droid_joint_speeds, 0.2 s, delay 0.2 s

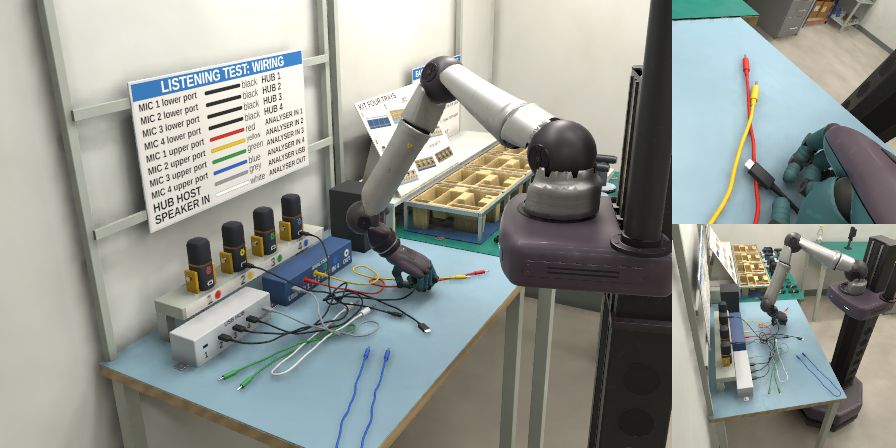R joints 46 75 28 90 122 -69 19, 358 -240 0, 1 -18 -98, -100 -3 0, 7, tips 18 31 106, 18 63 108, 6 44 73, -10 41 64, -22 39 59. Torso joints 776. Base. Camera 123 1210 729, 26 -90 -35, -96 -27 -4

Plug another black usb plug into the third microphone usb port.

[0.00, 0.03, -0.01, -0.01, -0.01, 0.02, 0.01, 0.93, 0.000, 0.000, 0.000, 0.000, 0.000, 0.000, 0.000, 0.000, 0.000, 0.000, 0.000, 0.000, 0.000, 0.000, 0.000, 0.000, 0.000, 0.000, 0.00]
